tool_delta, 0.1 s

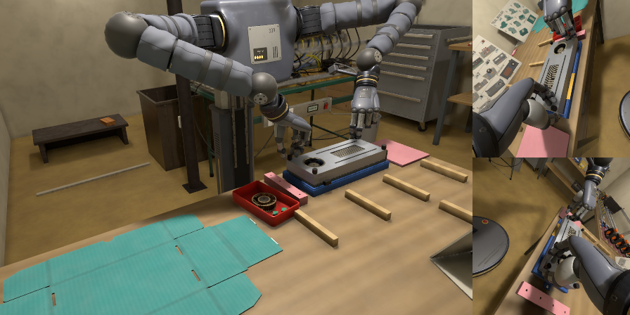R 126 390 846, -1 100 0, 84 1 55, 20, tips 15 29 124, 24 64 125, 6 65 125, -10 40 66, -22 39 60. L 346 391 975, 1 100 1, 33 -1 95, 20, tips 15 -29 125, 23 -64 125, 7 -64 125, -10 -40 66, -22 -39 59. Base. Camera 468, -2 43 90, 100 4 0

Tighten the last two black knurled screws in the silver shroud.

R500501500500500458499t500500500i500500500m500500500r500500499l500500500 L498499500501500458501t500500500i500500500m500500500r500500500l500500500
